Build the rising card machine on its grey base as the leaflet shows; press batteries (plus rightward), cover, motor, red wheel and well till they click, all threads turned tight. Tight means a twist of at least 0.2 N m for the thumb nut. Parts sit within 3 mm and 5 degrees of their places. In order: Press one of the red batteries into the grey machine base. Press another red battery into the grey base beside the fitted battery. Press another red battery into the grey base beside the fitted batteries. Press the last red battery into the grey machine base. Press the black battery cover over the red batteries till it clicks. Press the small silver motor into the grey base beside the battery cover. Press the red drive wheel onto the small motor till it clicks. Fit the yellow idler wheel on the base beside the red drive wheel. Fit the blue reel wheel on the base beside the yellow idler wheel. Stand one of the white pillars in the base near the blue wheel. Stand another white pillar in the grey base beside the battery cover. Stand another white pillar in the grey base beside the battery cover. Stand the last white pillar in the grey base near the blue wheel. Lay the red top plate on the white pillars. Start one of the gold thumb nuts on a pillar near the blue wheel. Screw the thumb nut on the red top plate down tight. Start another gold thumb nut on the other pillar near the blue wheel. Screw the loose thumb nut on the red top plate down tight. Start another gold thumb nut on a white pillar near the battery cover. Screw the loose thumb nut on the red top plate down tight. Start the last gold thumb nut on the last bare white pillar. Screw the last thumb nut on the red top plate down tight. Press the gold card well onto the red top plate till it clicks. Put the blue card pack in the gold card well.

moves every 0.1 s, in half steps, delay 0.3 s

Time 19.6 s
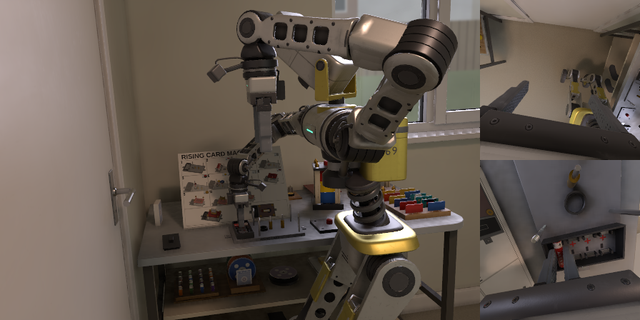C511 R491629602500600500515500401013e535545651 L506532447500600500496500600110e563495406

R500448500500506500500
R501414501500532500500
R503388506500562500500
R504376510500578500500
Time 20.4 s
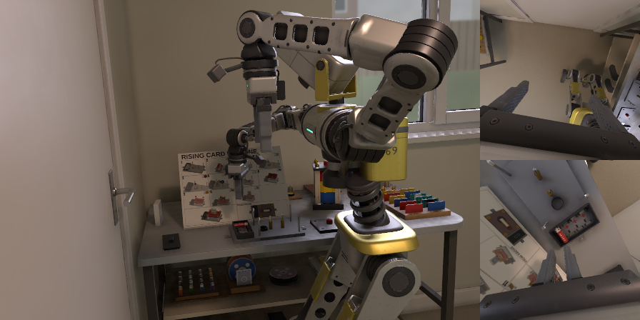C511 R491600603499600500468500405018e542538653 L507532447500600500496500600110e563495406

R515388560487582515500
R522412584487582518500e593502497
R526438605488582519500e602512489
R531468620490582518500e607514479
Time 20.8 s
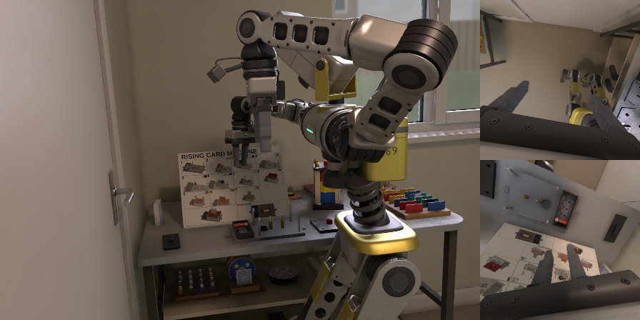C511 R493573611490599496420490441026e554534655 L507533447500600500496500600110e563495406

R532490627491580517500e600512472
R532498627493580515500e580510471
R533500628493580513500e559506475
R532500630493578507500e537498484
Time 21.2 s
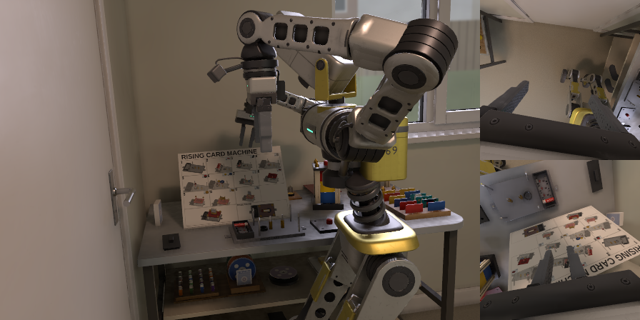C511 R500561635474597499403474500026e576535652 L507533447500600500496500600110e563495406

R531500628493578504500e517492492
R532502627491580503500e501494499
R532504627490580504500e491496505
R529520624487578501500
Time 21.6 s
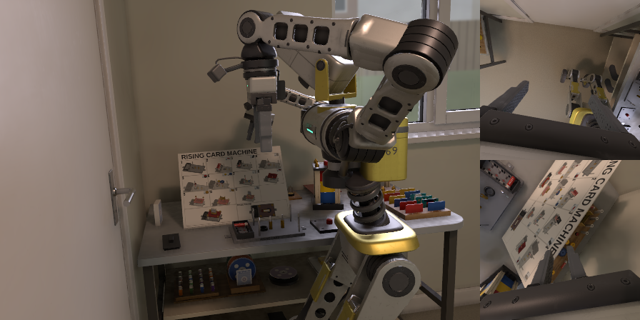C511 R507561663469595510423469556026e589537647 L507532447500600500496500600110e563495406

R527542615485576495500
R523574597481558483500
R516600575477536475500
R510618554477516475500
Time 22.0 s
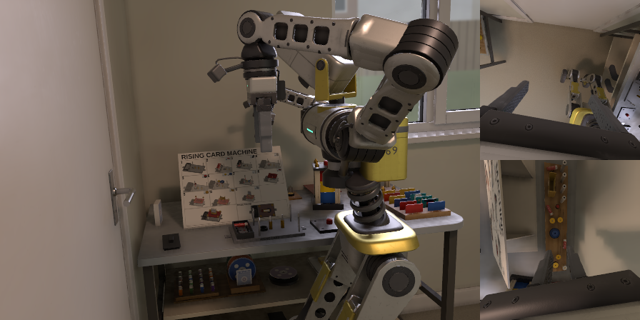C511 R514564690477596517470476592026e588535648 L507532447500600500496500600110e563495406

R506626538479504478500
R504628527488500487500e436516514
R501630518e456518509
R498626510
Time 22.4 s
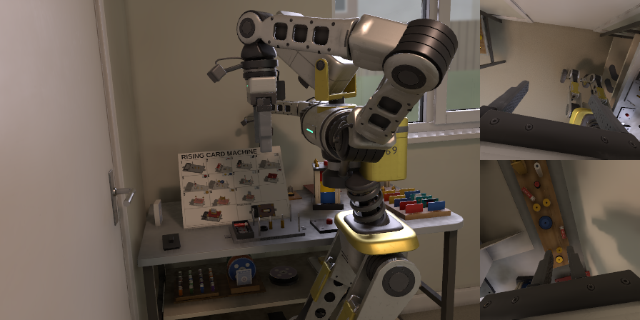C511 R518586706496600503491497600026e573533653 L507532447500600500496500600110e563495406

R500616506
R500588503
R499558501
R499528501
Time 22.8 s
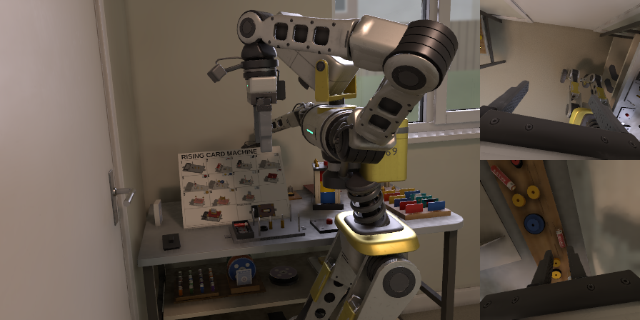C511 R518614709500600499491501600026e561537655 L507532447500600500496500600110e564496407

hold
hold
R500514500501498499500
R500526500
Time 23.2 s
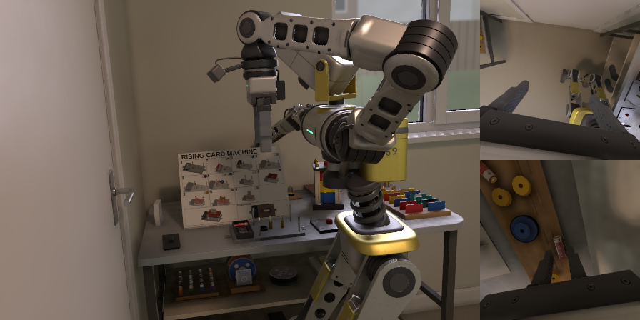C511 R519625710500600500491500600026e553539655 L506532447500600500496500600110e564496407

R499528499
R499524499
R501514499
hold
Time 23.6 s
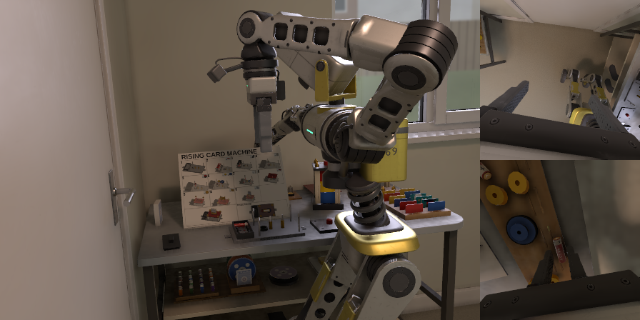C511 R518629710500600500490500599026e551539654 L506533447500600500496500600110e563496407

hold
R500500500500500500474
hold
hold
R500500500
